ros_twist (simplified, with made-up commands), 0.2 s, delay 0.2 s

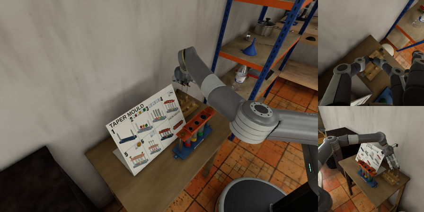R 747 -271 222, 19 -51 -84, -92 -39 4, 8, tips 0 -16 176, 30 115 165, 0 15 178, -30 114 166. Base. Camera 529 552 822, 30 -65 -69, -91 -41 -1

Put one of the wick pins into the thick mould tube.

twist: {linear: {x: -0.087, y: 0.100, z: 0.138}, angular: {x: 0.03, y: -0.04, z: 0.01}}
gripper: {position: 0.000}
thumb: {thumb_x: 0.000, thumb_y: 0.000, thumb_z: 0.000}
index: {index_x: 0.000, index_y: -0.024, index_z: 0.015}
middle: {middle_x: 0.000, middle_y: 0.000, middle_z: 0.000}
ring: {ring_x: 0.000, ring_y: -0.007, ring_z: 0.005}
cmd_vel: {linear: {x: 0.000, y: 0.000}, angular: {z: 0.00}}
